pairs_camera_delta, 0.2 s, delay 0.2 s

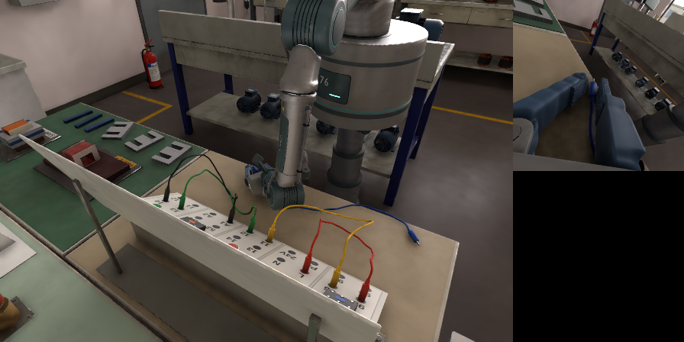R 4 -12 1006, -27 -28 92, 93 -33 17, 19. Camera 1418, -4 -80 -60

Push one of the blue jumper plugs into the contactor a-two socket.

position x=+0 y=+3 z=+3 rotation rx=-0.2 ry=+0.0 rz=-0.9 grip=-19
